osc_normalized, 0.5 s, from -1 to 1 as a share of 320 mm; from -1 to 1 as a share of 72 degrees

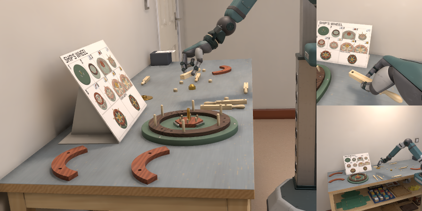R 403 -575 122, 58 -12 -81, -17 -99 2, 6, tips 17 31 124, 16 60 125, 6 45 62. Base. Camera 1989 -351 417, -94 -21 -25, -20 98 -7

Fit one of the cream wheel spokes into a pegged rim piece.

[0.363, 0.052, -0.001, -0.008, 0.005, 0.129, 1.00, -0.005, -0.001, -0.002, 0.000, 0.000, 0.000, 0.000, 0.000, 0.000, 0.000, 0.000, 0.000]
